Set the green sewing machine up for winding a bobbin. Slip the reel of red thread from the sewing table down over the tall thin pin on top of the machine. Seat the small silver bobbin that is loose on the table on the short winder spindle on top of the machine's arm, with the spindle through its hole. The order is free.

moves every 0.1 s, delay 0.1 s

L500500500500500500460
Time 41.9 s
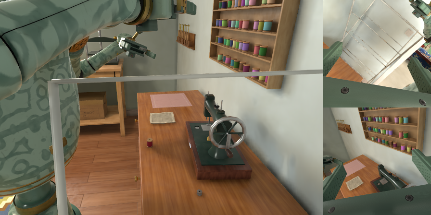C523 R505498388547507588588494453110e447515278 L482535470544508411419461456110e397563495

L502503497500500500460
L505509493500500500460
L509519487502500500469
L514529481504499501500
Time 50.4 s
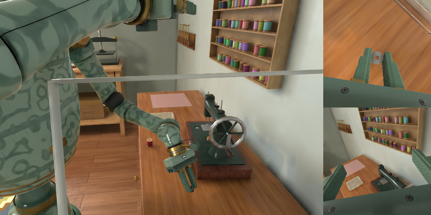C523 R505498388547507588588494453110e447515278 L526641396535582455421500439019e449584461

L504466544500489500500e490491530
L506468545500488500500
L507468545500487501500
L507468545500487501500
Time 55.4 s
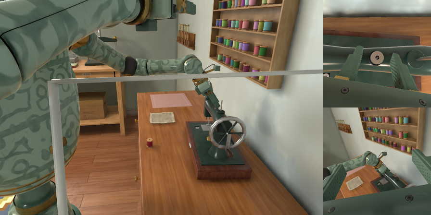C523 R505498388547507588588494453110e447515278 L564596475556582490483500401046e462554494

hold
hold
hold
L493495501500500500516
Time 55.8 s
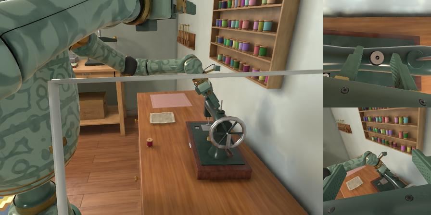C523 R505498388547507588588494453110e447515278 L564596475556582490483500401046e462554494

L485490502
L474485504
L464485506
L455495506500499500500e460492523
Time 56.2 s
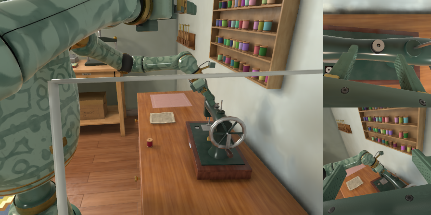C523 R505498388547507588588494453110e447515278 L557591476557582490484500401062e457551499

L449508506e454501517
L448520506500498501500e451510509
L450526506500497501500
L451530506501496501500
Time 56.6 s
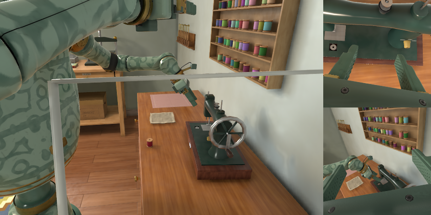C523 R505498388547507588588494453110e447515278 L537595479557582491486499401062e439551506

L452532506501496501500
L452532506500496501500
L453532506500496501500
L453532506500496501500
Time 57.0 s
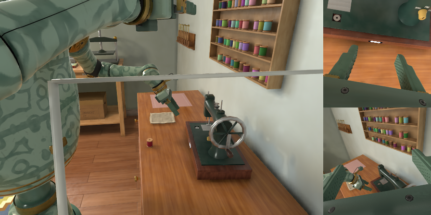C523 R505498388547507588588494453110e447515278 L517608481556583495491500400062e419557504

L453532506501496501500
L454533506501496501500
L455534505500496501500
L456536505500496501500
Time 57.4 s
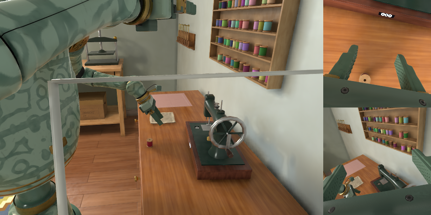C523 R505498388547507588588494453110e447515278 L497622484555583498496500400062e399561497

L459538505500497501500
L466538505500498500500
L476535504500498500500
L488528502
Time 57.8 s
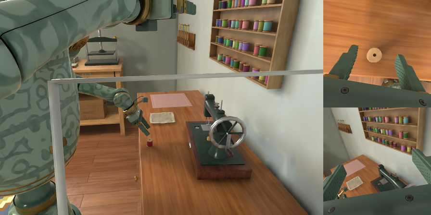C523 R505498388547507588588494453110e447515278 L482637486555584500500500400062e386562488

L498520501
L501510500
hold
hold
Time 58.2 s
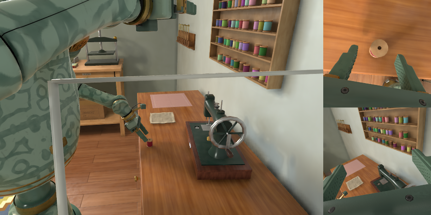C523 R505498388547507588588494453110e447515278 L480645486555584500501500400062e386565485

hold
hold
L504505500
L508511499500500500493
L511515499
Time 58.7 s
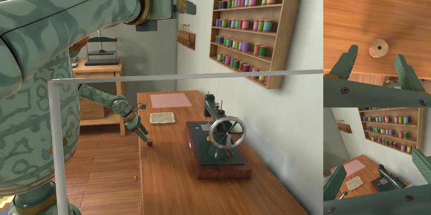C523 R505498388547507588588494453110e447515278 L481645486555584500501500400062e386566484

L512516498500500500490
L510514498
L507510499
L503505499
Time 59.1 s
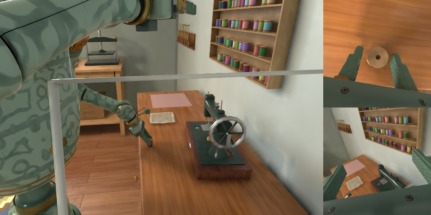C523 R505498388547507588588494453110e447515278 L485651485555584500500500400046e392570483

hold
hold
L500499500500500500488
L500500500
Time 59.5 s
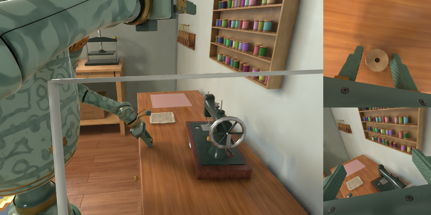C523 R505498388547507588588494453110e447515278 L486653485555584500500500400046e393571482

hold
hold
L500500500500500500466
hold
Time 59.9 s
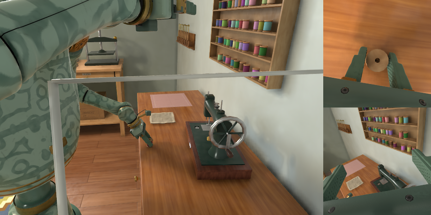C523 R505498388547507588588494453110e447515278 L486653485555584500500500400034e393571483

hold
hold
L500493500
L501484500e496493507
L505472498e497490510
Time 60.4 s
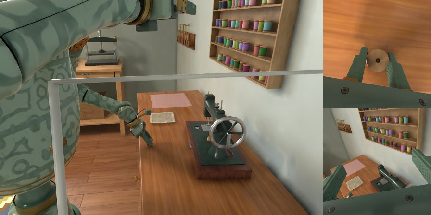C523 R505498388547507588588494453110e447515278 L486651485555584500500500400032e393571483

L511465495500501500500
L520459492500502500500
L526456489500504500500
L531455487500505500500
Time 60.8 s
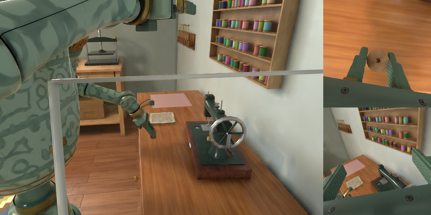C523 R505498388547507588588494453110e447515278 L492636482555584500499500400032e393567487

L533457487500505500500
L533458486499506500500
L533458486499506500500
L533458486500506500500
